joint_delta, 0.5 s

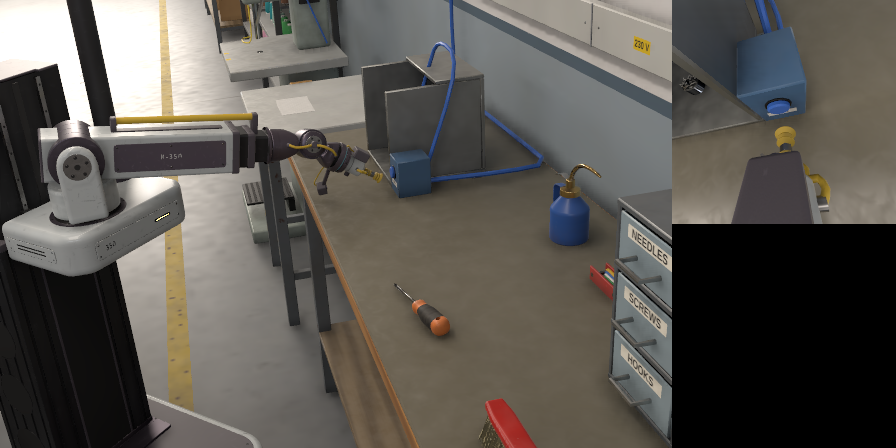R joints -53 81 16 16 -14 -27 17, 467 514 46, 58 58 -58, 71 -71 0, 40. Torso joints 596. Camera 1470 -1043 795, -54 73 -42, 83 56 -9

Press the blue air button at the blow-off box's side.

R502504511511505496494500
